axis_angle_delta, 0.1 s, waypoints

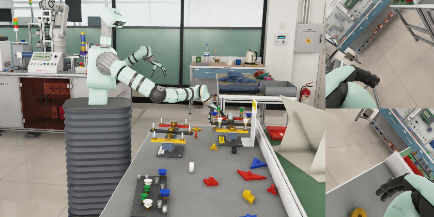R 662 -217 855, 0 0 -100, 100 -10 0, 58, tips 13 4 105, 20 75 106, 5 74 105. L 400 412 1038, 0 0 -100, -98 17 0, 81, tips 13 10 103, 18 -89 104, 3 -90 105. Base. Camera 79 -2085 1382, 14 96 -23, 99 -14 1

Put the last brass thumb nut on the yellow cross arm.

right position: -0.1 0.1 -0.9; rotation: 0.10 0.10 -0.99 0.8; gripper: 5.0; thumb: 0.0 0.5 0.0; index: 0.0 -0.3 0.0; middle: 0.0 -0.5 0.0
left position: 0.0 0.0 0.0; rotation: -0.45 0.89 -0.02 0.4
base: 0.0 0.0 0.0
